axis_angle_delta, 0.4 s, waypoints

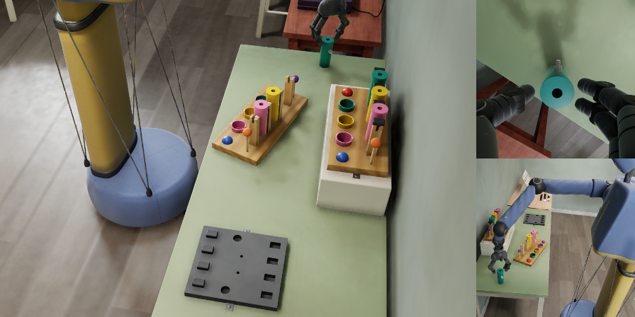R 803 214 134, 1 -1 -100, -78 -63 0, 57, tips 0 -40 176, 15 39 178, -15 39 178. Base. Camera 998 -1731 1353, -20 68 -70, 96 28 1

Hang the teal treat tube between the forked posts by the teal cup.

position: 0.0 0.0 -0.5; rotation: 0.34 -0.93 0.17 0.1; gripper: 5.8; thumb: 0.0 -0.1 0.0; index: 0.0 0.0 0.0; middle: 0.0 0.0 0.0
base: 0.0 0.0 0.0
